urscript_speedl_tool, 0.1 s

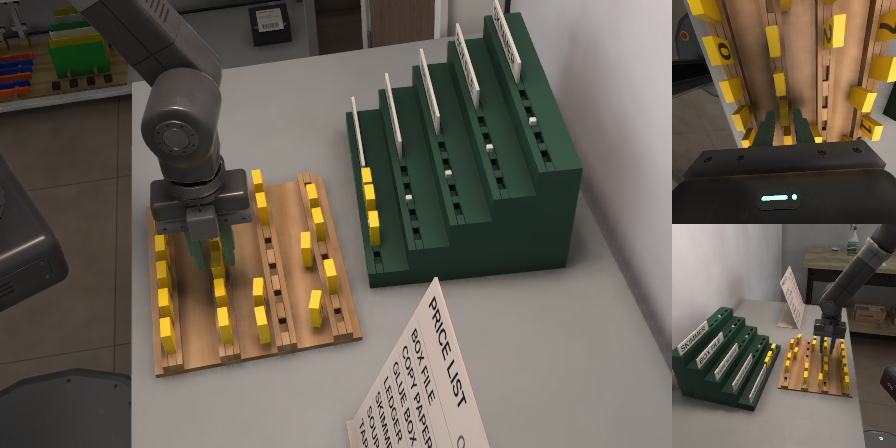R -204 839 766, 0 100 1, 99 0 13, 26. Base. Camera 901, -5 72 69, 100 6 0

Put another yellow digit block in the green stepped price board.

speedl(in_tool([-0.002, -0.006, 0.037, 0.00, 0.00, 0.00]), a=5)
rq_move(195)
set_base([0.000, 0.000, 0.00])
